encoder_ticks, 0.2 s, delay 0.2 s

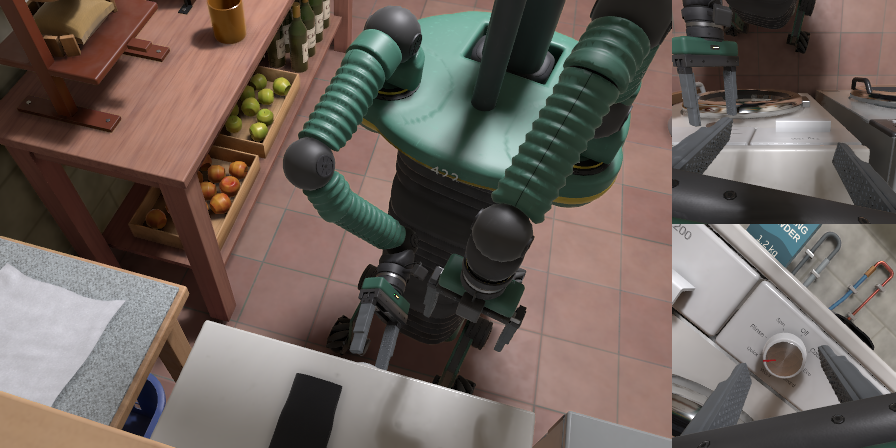R joints 5 99 31 109 -19 -103 88, 530 18 776, 97 23 -5, 17 -55 82, 75. L joints -4 23 3 104 -1 53 7, 482 155 970, 0 0 -100, 0 100 0, 110. Torso joints 617. Base. Camera 941 181 1831, -50 -29 -82, -50 87 0
2104,3169,2397,3283,1834,874,3044,75,2006,2306,2078,3230,2033,2656,2127,110,617,0,0,2048

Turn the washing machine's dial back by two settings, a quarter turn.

2122,3161,2395,3381,1849,838,3022,75,2006,2307,2078,3230,2033,2656,2126,110,617,0,0,2048
